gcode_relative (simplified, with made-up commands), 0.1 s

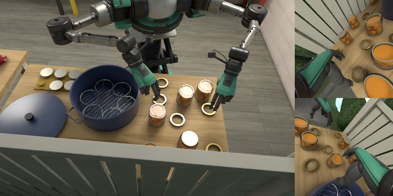R 537 -185 178, 0 0 -100, 89 46 0, 79, tips 15 0 124, 24 94 126, 6 94 126, -10 40 66, -22 39 59. L 620 112 111, 0 -1 -100, -77 64 0, 83, tips 15 2 125, 24 -95 126, 6 -96 125, -10 -40 66, -21 -39 60. Base. Camera 1047 -351 854, -56 18 -81, 28 96 2

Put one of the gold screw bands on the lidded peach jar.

T2 G91 G1 X-3.8 Y0.6 Z-0.6 A0.0 B-0.1 C-5.2 S83.0
